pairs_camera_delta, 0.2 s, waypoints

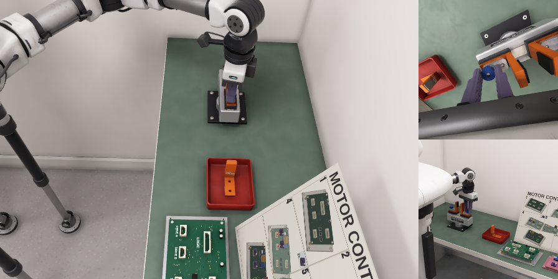R 56 -115 912, -6 60 80, 19 -78 60, 22. Base. Camera 781, 6 -60 -80

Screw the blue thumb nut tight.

position x=+0 y=-1 z=+1 rotation rx=-0.1 ry=+0.9 rz=+1.2 grip=+15 | base forward=+0 left=+0 turn_left=+0.0
